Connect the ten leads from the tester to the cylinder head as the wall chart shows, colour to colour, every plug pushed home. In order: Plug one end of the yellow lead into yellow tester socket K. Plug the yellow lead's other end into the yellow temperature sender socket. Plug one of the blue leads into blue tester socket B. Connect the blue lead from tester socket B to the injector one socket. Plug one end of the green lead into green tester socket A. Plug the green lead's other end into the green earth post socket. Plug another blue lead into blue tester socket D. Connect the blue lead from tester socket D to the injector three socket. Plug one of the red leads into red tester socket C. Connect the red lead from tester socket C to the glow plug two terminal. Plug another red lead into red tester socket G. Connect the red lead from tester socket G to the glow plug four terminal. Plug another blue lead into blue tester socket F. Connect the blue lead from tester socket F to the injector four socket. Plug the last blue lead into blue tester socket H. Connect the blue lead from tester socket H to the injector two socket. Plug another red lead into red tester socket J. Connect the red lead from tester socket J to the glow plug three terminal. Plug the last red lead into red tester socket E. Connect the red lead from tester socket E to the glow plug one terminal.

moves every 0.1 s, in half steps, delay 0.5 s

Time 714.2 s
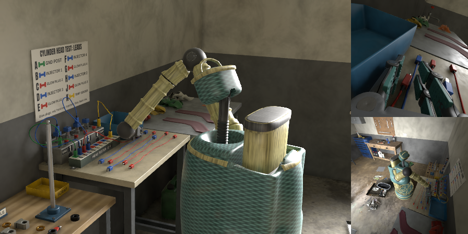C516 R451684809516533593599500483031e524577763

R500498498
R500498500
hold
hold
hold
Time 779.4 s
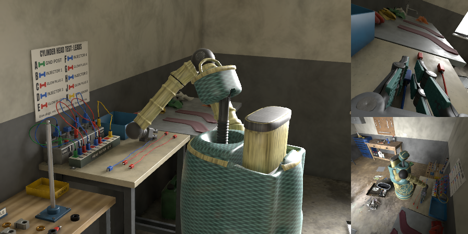C516 R473684805536534587593500462015e535579771

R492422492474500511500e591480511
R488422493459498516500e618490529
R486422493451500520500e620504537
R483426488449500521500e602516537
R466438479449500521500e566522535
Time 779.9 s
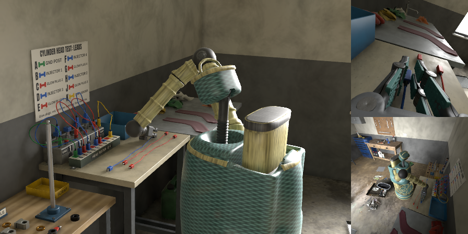C516 R473680804535535587593500462015e536577771

R450454471449500521500e531526536
R436476464449500521500e507532537
R430496459449500521500e492540541
R428508458448500521500
R426512456448500521500
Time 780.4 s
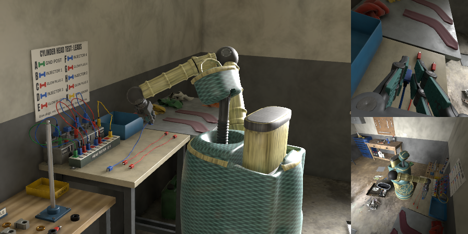C516 R469660801526571565593499463015e564576778

R427512456450500523500
R425512454450500523500e475556547
R420518452455498519500e460554541
R411526448465500515500e442542524
R406534443480500509500
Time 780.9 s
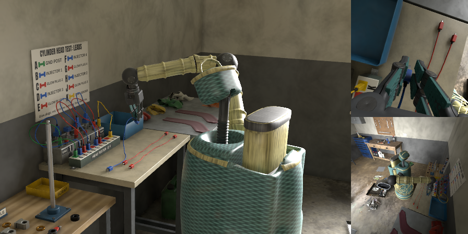C516 R450657790509598520593499463015e563587789

R408538444
R423538463
R443532485
R470520495
R489508497
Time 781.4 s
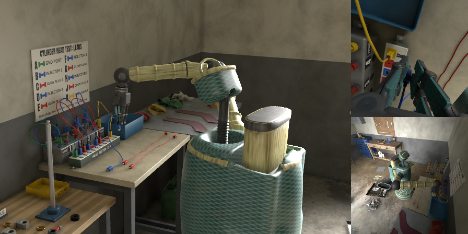C516 R430661778495599486593499464015e554597796

hold
hold
hold
hold
R499508494498500500500
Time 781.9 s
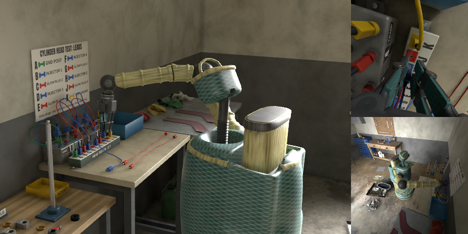C516 R415668771495599485593500464015e537599793

R498516492498502500500
R498518492
R498514492496500501500
R500514500485500506500
R504520509474500511500e526552547
